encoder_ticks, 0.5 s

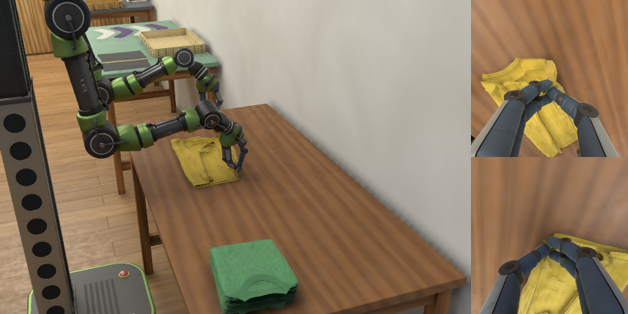R joints -1 0 100 15 -53 156, 568 -190 53, 17 0 -99, -93 -34 -16, 0, tips 0 -7 146, 12 6 147, -12 5 147. L joints -7 6 108 18 -70 152, 577 133 138, 15 0 -99, 82 -56 12, 0, tips 0 5 146, 12 -5 148, -12 -1 146. Torso joints 671. Base. Camera 62 -1770 876, 27 86 -43, 95 -31 -3
2037,2052,3188,2219,1441,3826,0,0,-7,146,12,6,147,-12,5,147,1972,2119,3278,2249,1251,3773,0,0,5,146,12,-5,148,-12,-1,146,671,0,0,2048

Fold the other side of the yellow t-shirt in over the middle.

2036,2011,3208,2229,1501,3806,0,0,10,137,12,-9,140,-12,-8,141,1962,2053,3314,2235,1317,3780,0,0,-11,138,12,11,141,-12,8,141,671,0,0,2048
